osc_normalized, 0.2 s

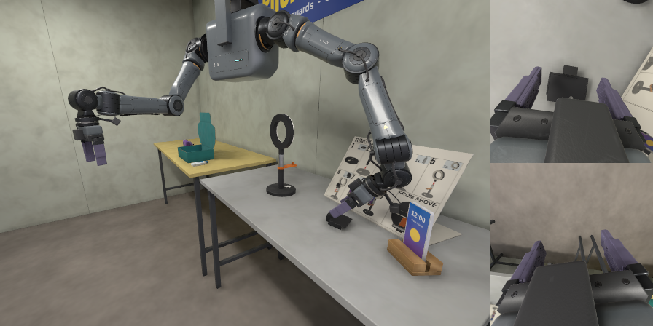R 610 -198 242, 0 0 -100, 0 -100 0, 94. L 136 530 62, -4 -68 -73, -100 6 0, 94. Base. Camera 892 710 417, -76 -60 -25, -61 79 -3

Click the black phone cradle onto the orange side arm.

[0.000, 0.000, 0.000, 0.000, 0.000, 0.000, -1.00, -0.001, 0.001, -0.004, 0.000, 0.000, 0.000, -1.00, 0.000, 0.000, 0.000]
